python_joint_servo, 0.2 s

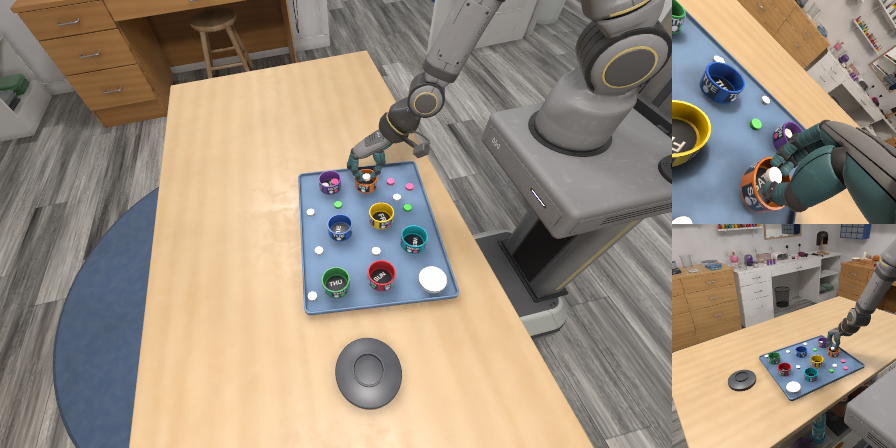R joints 25 29 11 131 10 -17 -14, 440 -77 51, 0 0 -100, 97 -24 0, 16, tips 12 25 104, 20 53 106, 5 53 105. Torso joints 551. Base. Camera 597 437 606, -8 -58 -81, -97 23 -6
arm.servo_j([0.431, 0.510, 0.184, 2.292, 0.183, -0.292, -0.250])
arm.gripper.move(0.016)
arm.move_thumb(0.012, 0.025, 0.104)
arm.move_index(0.020, 0.053, 0.106)
arm.move_middle(0.005, 0.053, 0.105)
torso.move(0.551)
base.move(0.000, 0.000, 0.000)

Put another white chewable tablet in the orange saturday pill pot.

arm.servo_j([0.387, 0.519, 0.173, 2.226, 0.209, -0.235, -0.265])
arm.gripper.move(0.021)
arm.move_thumb(0.012, 0.022, 0.104)
arm.move_index(0.020, 0.056, 0.106)
arm.move_middle(0.005, 0.056, 0.105)
